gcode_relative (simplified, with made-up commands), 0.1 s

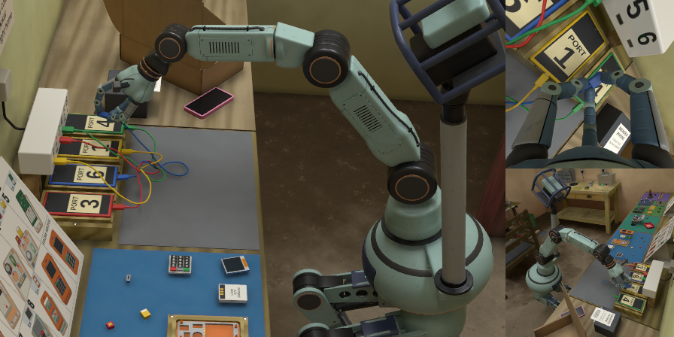R 720 -101 116, 58 -1 -82, 31 -92 23, 16, tips 0 -11 145, 24 13 146, -8 5 145. Base. Camera 556 1529 1227, -9 -79 -61, -99 5 9

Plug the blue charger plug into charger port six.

G91 G1 X13.2 Y0.6 Z-0.3 A-0.9 B-1.2 C1.5 S1.1
